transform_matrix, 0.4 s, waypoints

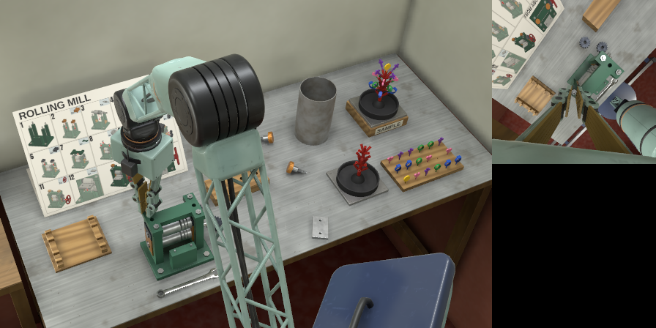R 32 -626 182, 0 0 -100, -50 87 0, 12. Base. Camera 411 469 1611, -34 -58 -74, -88 47 4
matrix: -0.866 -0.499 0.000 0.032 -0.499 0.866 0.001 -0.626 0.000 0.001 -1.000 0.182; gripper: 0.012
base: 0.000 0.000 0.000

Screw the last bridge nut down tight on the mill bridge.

matrix: -0.990 0.143 0.002 0.032 0.143 0.990 -0.005 -0.627 -0.003 -0.004 -1.000 0.183; gripper: 0.008
